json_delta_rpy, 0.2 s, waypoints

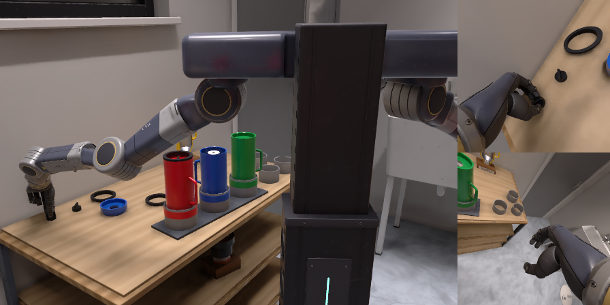R 476 -184 279, 0 0 -100, 96 28 0, 43, tips 15 17 124, 24 76 125, 6 76 125, -10 40 66, -22 39 59. L 323 784 34, 0 0 -100, -87 -49 0, 15, tips 15 -32 124, 23 -61 125, 6 -62 125, -10 -41 66, -21 -39 59. Base. Camera -827 140 615, 95 6 -31, 6 -100 -1

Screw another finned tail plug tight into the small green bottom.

{"right": {"position": {"x": 0.0, "y": -0.1, "z": 0.0}, "thumb": {"thumb_x": 0.4, "thumb_y": 0.5, "thumb_z": 0.0}, "index": {"index_x": 0.0, "index_y": 0.1, "index_z": 0.0}, "middle": {"middle_x": 0.0, "middle_y": -0.3, "middle_z": -0.1}, "ring": {"ring_x": -0.1, "ring_y": 0.1, "ring_z": -0.5}, "little": {"little_x": 0.8, "little_y": -0.5, "little_z": 0.2}}, "left": {"position": {"x": 0.1, "y": -0.1, "z": 0.0}, "rotation": {"roll": -0.1, "pitch": 0.0, "yaw": -0.1}, "grip": 0.14, "thumb": {"thumb_x": 0.0, "thumb_y": -2.4, "thumb_z": 0.0}, "index": {"index_x": 0.0, "index_y": 2.5, "index_z": 0.0}, "middle": {"middle_x": 0.0, "middle_y": 2.4, "middle_z": 0.0}, "ring": {"ring_x": 0.0, "ring_y": -0.1, "ring_z": -0.3}, "little": {"little_x": 0.6, "little_y": -0.1, "little_z": -0.8}}, "base": {"forward": 0.1, "left": 0.1, "turn_left": 0.0}}
